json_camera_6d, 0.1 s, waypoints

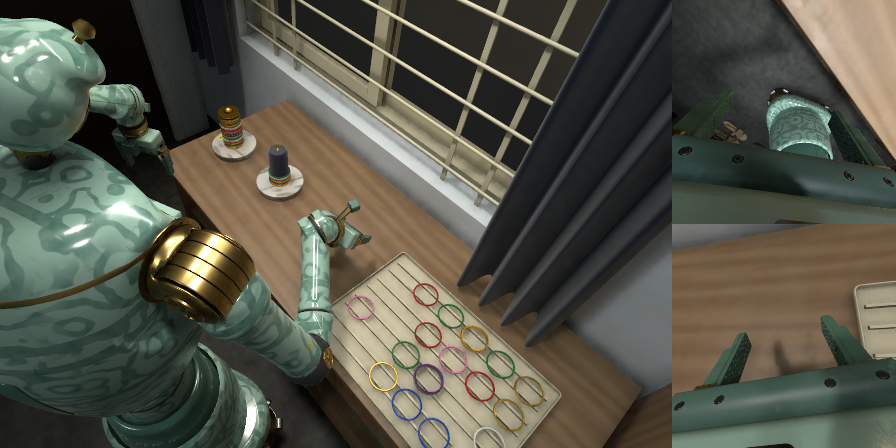R 49 14 1125, 45 0 89, 75 54 -38, 81. L -509 -159 1138, -4 62 79, 96 23 -13, 110. Base. Camera 980, 5 -62 -78
{"right": {"position": [0.049, 0.014, 1.125], "rotation": [0.483, -0.841, -0.243, 0.749, 0.541, -0.384], "gripper": 0.081}, "left": {"position": [-0.509, -0.159, 1.138], "rotation": [0.261, -0.753, 0.604, 0.964, 0.233, -0.127], "gripper": 0.110}, "base": [0.000, 0.000, 0.000]}

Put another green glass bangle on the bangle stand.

{"right": {"position": [0.108, 0.059, 1.102], "rotation": [0.588, -0.746, -0.313, 0.574, 0.657, -0.488], "gripper": 0.081}, "left": {"position": [-0.509, -0.159, 1.138], "rotation": [0.261, -0.753, 0.604, 0.964, 0.233, -0.127], "gripper": 0.110}, "base": [0.000, -0.001, 0.001]}
